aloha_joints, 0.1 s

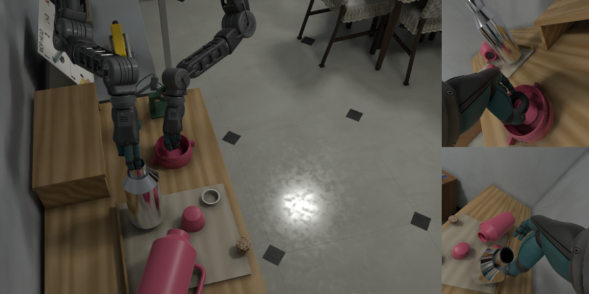R joints 58 8 -33 61 13 -79 33, 748 -152 327, 0 0 -100, 99 -16 0, 71, tips 15 4 125, 24 90 125, 6 89 125, -10 40 66. L joints 24 12 -56 87 2 -62 42, 500 -33 74, 0 -1 -100, -95 30 0, 32, tips 15 -15 124, 15 -78 125, 6 -45 63, -10 -42 56. Torso joints 485. Base. Camera 1571 -122 1263, -64 16 -75, 24 97 0
[0.410, 0.204, -0.982, 1.520, 0.039, -1.077, 0.734, 0.33, 0.015, -0.015, 0.124, 0.015, -0.078, 0.125, 0.006, -0.045, 0.063, -0.010, -0.042, 0.056, 1.013, 0.144, -0.572, 1.065, 0.235, -1.370, 0.577, 0.74, 0.015, 0.004, 0.125, 0.024, 0.090, 0.125, 0.006, 0.089, 0.125, -0.010, 0.040, 0.066, 0.485, 0.000, 0.000, 0.000]

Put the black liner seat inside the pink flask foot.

[0.413, 0.200, -1.005, 1.462, 0.028, -1.023, 0.759, 0.17, 0.016, -0.033, 0.121, 0.017, -0.061, 0.122, 0.006, -0.045, 0.063, -0.010, -0.043, 0.056, 1.013, 0.143, -0.572, 1.064, 0.235, -1.370, 0.576, 0.74, 0.015, 0.005, 0.124, 0.024, 0.089, 0.126, 0.006, 0.089, 0.125, -0.010, 0.040, 0.066, 0.485, 0.000, 0.000, 0.000]
